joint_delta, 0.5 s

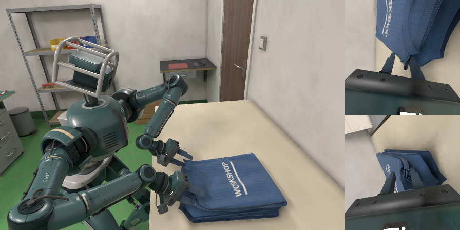R joints 103 57 -111 125 -141 44 -21, 519 -145 881, 74 35 -58, -52 -25 -81, 39. L joints 115 0 -115 119 -114 100 -129, 427 38 880, 75 35 -57, -52 -23 -82, 39. Torso joints 257. Base. Camera 654 -660 1467, -33 83 -44, 94 35 -6

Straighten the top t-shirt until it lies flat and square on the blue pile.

R572474503466674526404500 L527551548495549476432500 B500500500
